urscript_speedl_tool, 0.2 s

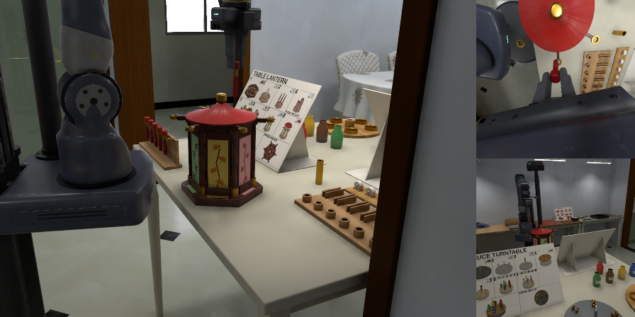R -5 115 1006, -1 100 1, 77 0 63, 18. Base. Camera 483, 0 33 94, 100 -1 0

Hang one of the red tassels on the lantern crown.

speedl(in_tool([-0.108, -0.006, 0.130, 0.00, 0.00, 0.00]), a=5)
rq_move(232)
set_base([0.000, 0.000, 0.00])
